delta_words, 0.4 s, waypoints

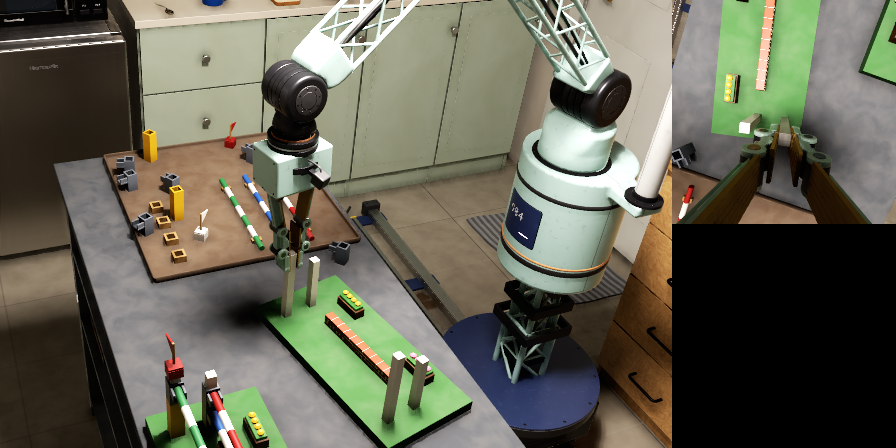R -6 956 1241, 3 100 -4, -80 0 -60, 15. Base. Camera 1122, 5 58 82, 100 -9 0

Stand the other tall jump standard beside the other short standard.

R right 0 tipaway 0 open 10 B500500500
